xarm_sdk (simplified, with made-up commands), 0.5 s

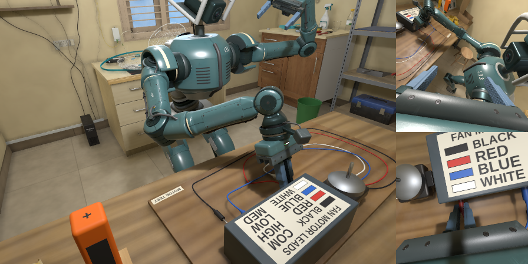R 625 -187 63, 38 0 -93, 0 -100 0, 10. L 241 183 385, 0 -83 -56, -93 -20 30, 110. Base. Camera 867 -602 460, -72 49 -49, 58 81 -4
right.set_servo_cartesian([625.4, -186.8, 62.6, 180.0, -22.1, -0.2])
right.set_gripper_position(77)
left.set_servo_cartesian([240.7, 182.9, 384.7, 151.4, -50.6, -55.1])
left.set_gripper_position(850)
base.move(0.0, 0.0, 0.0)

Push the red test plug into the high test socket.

right.set_servo_cartesian([621.8, -188.3, 62.1, 180.1, -23.4, -0.4])
right.set_gripper_position(0)
left.set_servo_cartesian([243.0, 182.8, 384.2, 151.2, -50.6, -55.0])
base.move(0.5, 0.0, 0.0)
